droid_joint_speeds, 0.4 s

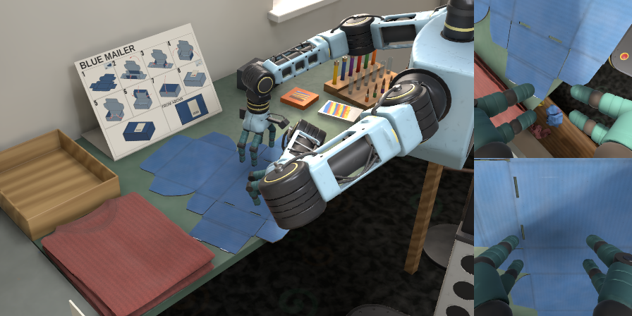R joints 74 7 -94 65 78 -78 -30, 508 3 876, 0 -1 -100, -1 100 -1, 84, tips 19 -51 131, 19 50 131, -19 50 131, -19 -50 131. L joints 63 69 -96 140 36 -78 103, 361 223 899, 36 9 -93, -86 -37 -37, 37, tips 19 26 110, 19 -28 112, -19 -28 112, -19 28 112. Torso joints 756. Base. Camera -128 1197 1807, 41 -70 -58, -86 -51 0

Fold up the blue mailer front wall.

[0.00, -0.01, 0.00, -0.02, 0.00, 0.00, -0.01, 0.23, 0.000, 0.000, 0.000, 0.000, 0.000, 0.000, 0.000, 0.000, 0.000, 0.000, 0.000, 0.000, -0.18, -0.21, -0.30, -0.06, -0.59, 0.03, -0.14, 0.74, 0.000, -0.007, -0.004, 0.000, 0.007, -0.002, 0.000, 0.007, -0.002, 0.000, -0.008, -0.002, 0.000, 0.000, 0.000, 0.000]
